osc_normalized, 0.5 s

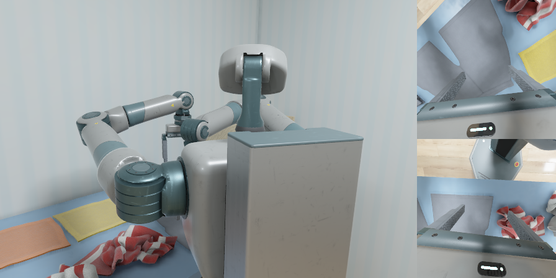R 316 58 137, 0 0 -100, -36 93 0, 128. L 581 37 206, 0 0 -100, 0 100 0, 128. Base. Camera -526 284 563, 93 -30 -22, -30 -95 1

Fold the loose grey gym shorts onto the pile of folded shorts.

[-0.002, 0.001, -0.099, -0.013, -0.004, 0.000, -0.53, 0.289, 0.201, -0.237, -0.016, -0.001, 0.194, -0.49, 0.000, 0.000, 0.000]
